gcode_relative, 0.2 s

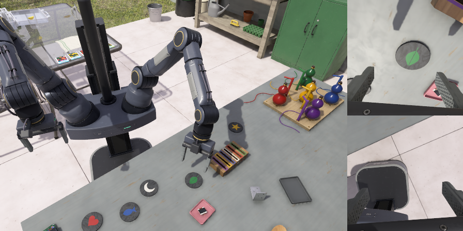R 375 -240 1009, 0 0 -100, 0 -100 0, 110. L 553 270 886, 20 -24 -95, 76 65 0, 92. Base. Camera 1042 9 1663, -69 24 -68, 33 94 0

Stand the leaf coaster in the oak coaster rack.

T1 G91 G1 X0.0 Y0.3 Z0.1
T2 G91 G1 X13.3 Y11.3 Z-22.1 A-1.4 B-1.5 C-5.6 S92.0
